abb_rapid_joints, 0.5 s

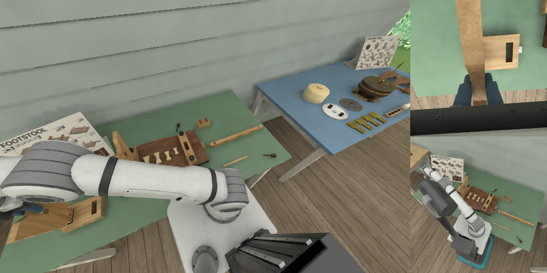R joints -66 53 58 0 68 70, 343 645 209, 1 1 -100, -6 -100 -1, 20. Torso joints 535. Base. Camera -11 117 777, 52 -27 -81, -46 -89 0
MoveAbsJ [-66.3,53.4,58.1,-0.2,67.9,69.9], vmax, fine, tool0;
g_MoveTo 19.8;
Set_torso [535.3];
Set_base [0.0,0.0,0.0];

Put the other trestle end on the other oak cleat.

MoveAbsJ [-63.3,39.0,66.9,-0.1,73.4,67.0], vmax, fine, tool0;
g_MoveTo 0.7;
